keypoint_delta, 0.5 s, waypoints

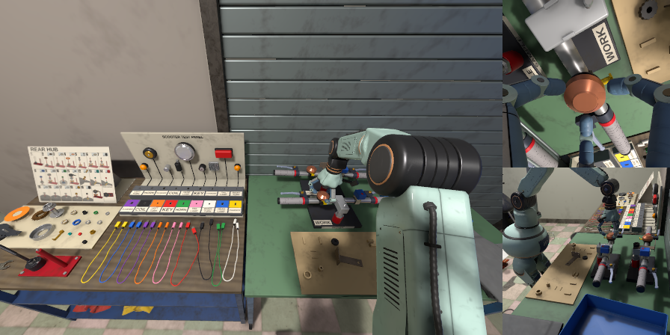R 328 585 506, 0 100 -1, -84 0 -55, 55, tips 0 -35 137, 31 18 137, -31 18 137. Base. Camera 740, 0 64 77, 100 0 0

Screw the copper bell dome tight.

R500500500470501527532501473t500501500i499500499m500500500 B500500500
